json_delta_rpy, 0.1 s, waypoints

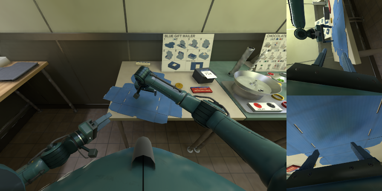R 588 -24 56, 40 -13 -91, 31 95 0, 102. L 372 167 90, 79 -58 -20, 1 35 -94, 47. Base. Head 0 46. Camera 110 0 514, 70 0 -72, 0 -100 0

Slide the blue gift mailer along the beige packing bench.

{"right": {"position": {"x": -0.1, "y": 0.5, "z": -3.3}, "rotation": {"roll": 0.3, "pitch": -0.1, "yaw": 0.1}}, "left": {"position": {"x": -52.8, "y": -24.1, "z": -45.1}, "rotation": {"roll": -12.5, "pitch": 0.4, "yaw": -0.6}, "grip": 0.37}, "base": {"forward": 0.2, "left": 0.5, "turn_left": 0.0}, "head": {"pan": -0.1, "tilt": -0.4}}
